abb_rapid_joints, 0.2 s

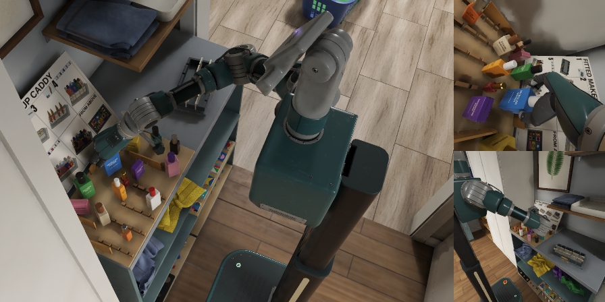R joints 48 35 -71 97 37 -48 -8, 576 -24 106, 36 -18 -91, 43 90 0, 51, tips 15 14 124, 24 80 125, 6 80 125, -10 42 57, -22 41 52. Torso joints 866. Base. Camera 42 571 1321, 15 -52 -84, -93 -36 6
MoveAbsJ [48.1,35.1,-70.6,96.7,37.2,-47.6,-8.2], vmax, fine, tool0;
g_MoveTo 50.9;
Set_thumb [15.1,14.0,124.3];
Set_index [24.3,79.7,125.1];
Set_middle [6.4,80.1,125.2];
Set_ring [-10.3,41.8,56.7];
Set_little [-21.6,41.0,51.6];
Set_torso [866.3];
Set_base [0.0,0.0,0.0];

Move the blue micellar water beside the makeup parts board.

MoveAbsJ [49.7,36.4,-69.7,100.2,38.7,-50.6,-7.7], vmax, fine, tool0;
g_MoveTo 36.1;
Set_thumb [15.9,28.7,122.3];
Set_index [23.3,72.6,124.3];
Set_middle [6.2,73.9,123.7];
Set_ring [-10.6,42.0,56.5];
Set_little [-21.2,41.0,51.5];
Set_base [0.0,0.2,0.0];
